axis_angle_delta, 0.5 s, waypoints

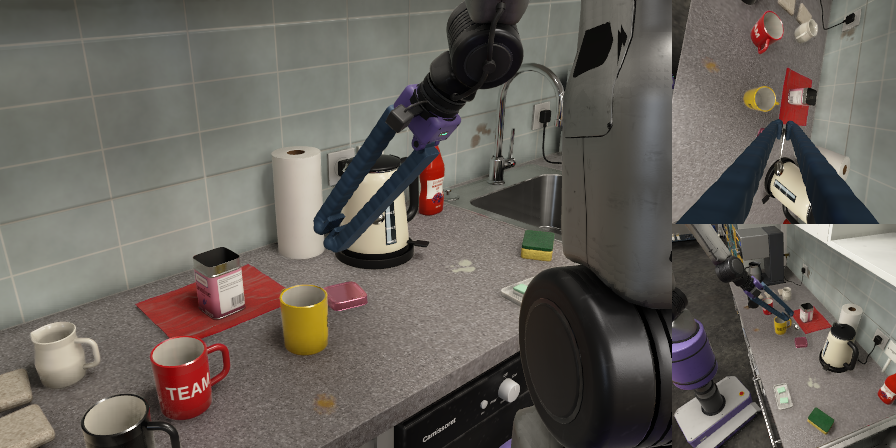R 504 -358 1099, 62 -15 -77, 73 -26 64, 7. Camera 36 452 1489, 46 -80 -38, -87 -49 -3

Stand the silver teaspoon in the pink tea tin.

position: 11.5 1.9 3.3; rotation: 0.69 -0.50 -0.52 36.4; gripper: 0.0
